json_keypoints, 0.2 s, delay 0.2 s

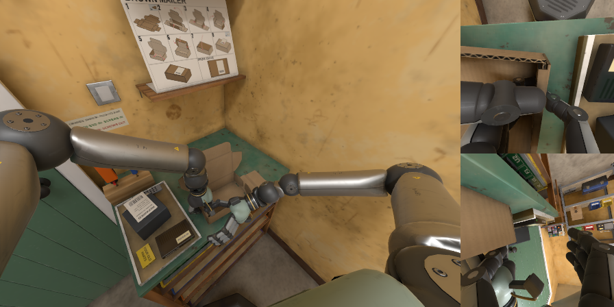R 390 -28 923, -6 93 -36, -99 -2 10, 101, tips 0 -61 145, 23 58 147, 0 58 147, -23 57 147. L 488 -3 861, 7 2 -100, -30 95 0, 6, tips 0 12 145, 23 -11 146, 0 -11 146, -23 -11 145. Base. Head -16 41. Camera 133 -25 1467, 73 -21 -66, -28 -96 0
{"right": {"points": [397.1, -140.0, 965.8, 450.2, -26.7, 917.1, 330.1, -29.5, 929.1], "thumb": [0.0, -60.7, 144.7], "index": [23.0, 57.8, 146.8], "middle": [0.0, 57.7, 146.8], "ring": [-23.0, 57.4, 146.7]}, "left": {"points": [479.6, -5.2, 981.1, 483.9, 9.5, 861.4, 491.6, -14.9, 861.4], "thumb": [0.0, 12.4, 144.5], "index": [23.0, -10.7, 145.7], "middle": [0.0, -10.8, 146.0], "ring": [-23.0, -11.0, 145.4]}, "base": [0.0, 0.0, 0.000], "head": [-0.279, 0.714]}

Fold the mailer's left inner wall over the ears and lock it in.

{"right": {"points": [395.5, -141.2, 949.0, 435.3, -30.0, 892.2, 331.9, -31.9, 914.3], "thumb": [0.0, -55.4, 145.6], "index": [23.0, 57.5, 146.6], "middle": [0.0, 57.5, 146.6], "ring": [-23.0, 57.8, 146.6]}, "left": {"points": [478.3, -5.3, 979.2, 483.9, 7.2, 859.6, 489.8, -11.9, 859.5], "thumb": [0.0, 5.8, 142.6], "index": [23.0, -10.5, 146.4], "middle": [0.0, -6.9, 144.5], "ring": [-23.0, -7.2, 143.7]}, "base": [-0.1, 0.0, 0.000]}
